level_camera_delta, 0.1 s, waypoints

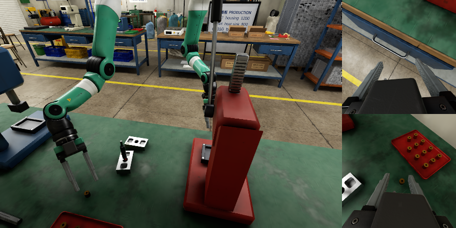R -267 473 304, 44 70 -56, -79 1 -62, 46. L 236 531 681, 18 88 -44, -92 0 -38, 80. Base. Camera 527, 0 57 82, 100 0 0

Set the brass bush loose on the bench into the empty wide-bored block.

R492518494500500502500 L500500500500500500500 B500500500
